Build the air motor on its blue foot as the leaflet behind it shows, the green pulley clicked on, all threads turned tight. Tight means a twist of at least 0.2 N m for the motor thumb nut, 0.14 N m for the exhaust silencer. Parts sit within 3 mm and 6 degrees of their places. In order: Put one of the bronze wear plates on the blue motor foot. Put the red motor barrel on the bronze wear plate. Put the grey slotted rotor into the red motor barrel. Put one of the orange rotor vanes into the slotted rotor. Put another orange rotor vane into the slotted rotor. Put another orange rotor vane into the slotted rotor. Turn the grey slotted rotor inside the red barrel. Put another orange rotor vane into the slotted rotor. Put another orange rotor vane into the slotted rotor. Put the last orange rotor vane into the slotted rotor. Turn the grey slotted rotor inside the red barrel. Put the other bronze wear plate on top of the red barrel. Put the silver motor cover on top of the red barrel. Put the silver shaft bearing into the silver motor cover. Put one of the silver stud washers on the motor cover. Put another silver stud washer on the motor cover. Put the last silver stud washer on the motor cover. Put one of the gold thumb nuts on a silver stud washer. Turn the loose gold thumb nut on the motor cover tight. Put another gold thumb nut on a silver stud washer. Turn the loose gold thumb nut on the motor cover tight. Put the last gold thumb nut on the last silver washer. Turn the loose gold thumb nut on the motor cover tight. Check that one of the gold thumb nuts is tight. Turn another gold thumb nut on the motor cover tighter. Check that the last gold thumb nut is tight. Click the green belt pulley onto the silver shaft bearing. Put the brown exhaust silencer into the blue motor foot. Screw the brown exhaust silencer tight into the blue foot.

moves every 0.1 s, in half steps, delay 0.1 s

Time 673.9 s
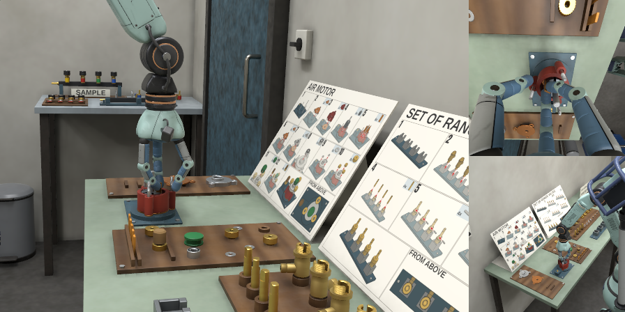C513 R467577518500600499403500525017t500466647i507503646m493502646e416446502

hold
Ri506503500m494503500
hold
Ri506503500m494503500
Ri506503500m495503500
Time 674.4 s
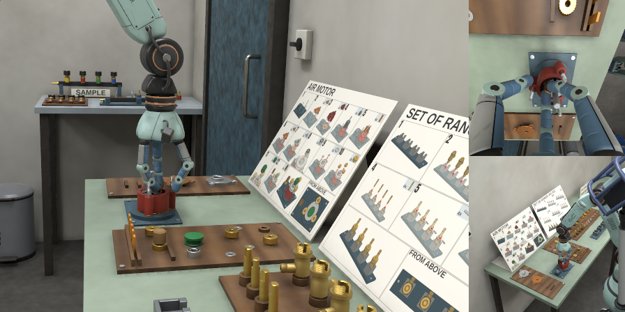C513 R467577518500600499403500525021t500466647i509504645m490504646e416446502

Ri507503501m499501501
Ri507502502
Ri505500502m502499500
Ri500496502
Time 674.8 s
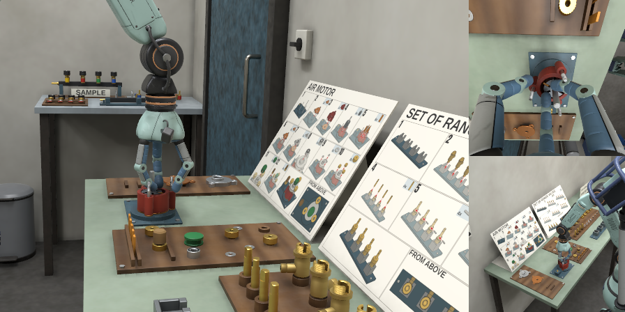C513 R467577518500600499403500525028t500466647i515508646m486506647e416446502

Ri496493501
hold
Ri493491497
Ri494492495
